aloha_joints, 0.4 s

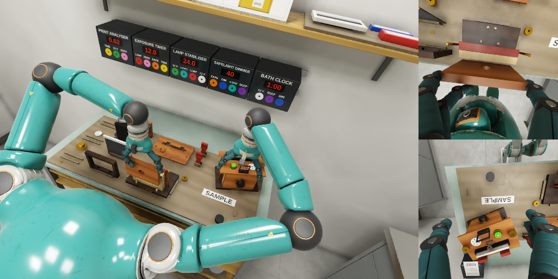R joints 138 98 -83 107 116 -107 -48, 427 -346 226, 0 0 -100, 0 100 0, 126, tips 0 -75 146, 12 74 147, -12 74 147. L joints 150 49 -84 115 -54 82 10, 331 -6 188, 0 0 -100, 8 -100 0, 112, tips 0 71 145, 12 -82 142, -12 -34 146. Torso joints 379. Base. Camera -101 -327 823, 72 15 -68, 32 -94 13
[2.624, 0.848, -1.462, 2.015, -0.946, 1.439, 0.181, 0.89, 0.000, 0.071, 0.145, 0.012, -0.082, 0.142, -0.012, -0.034, 0.146, 2.409, 1.710, -1.443, 1.864, 2.022, -1.870, -0.839, 1.00, 0.000, -0.075, 0.146, 0.012, 0.074, 0.147, -0.012, 0.074, 0.147, 0.379, 0.000, 0.000, 0.000]

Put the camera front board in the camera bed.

[2.565, 0.828, -1.516, 2.089, -1.040, 1.348, 0.229, 0.77, 0.000, 0.054, 0.149, 0.012, -0.051, 0.152, -0.012, -0.034, 0.146, 2.409, 1.710, -1.443, 1.865, 2.022, -1.869, -0.839, 1.00, 0.000, -0.075, 0.146, 0.012, 0.074, 0.147, -0.012, 0.074, 0.147, 0.379, 0.000, 0.000, 0.000]
